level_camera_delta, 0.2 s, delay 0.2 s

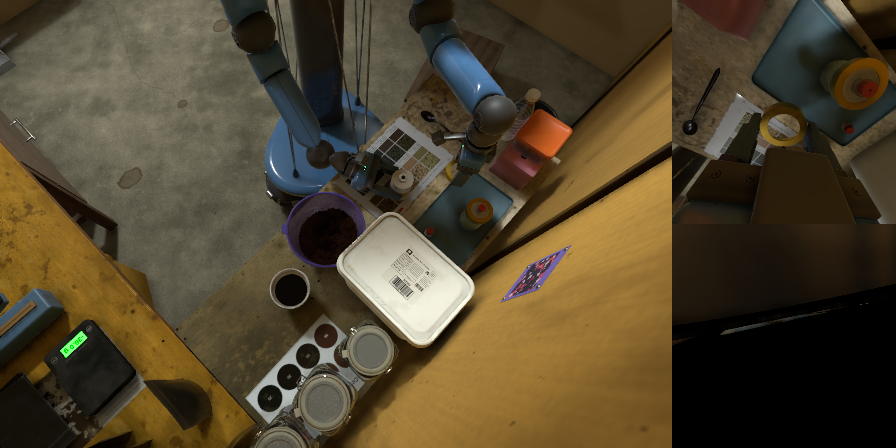R 165 917 429, 93 25 -28, 29 0 96, 54. L 307 850 441, 0 100 0, -27 0 -96, 63. Base. Camera 952, 0 94 33, 100 0 0

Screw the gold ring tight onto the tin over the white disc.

R499503501500500501491 L430470494501435501490 B500500500
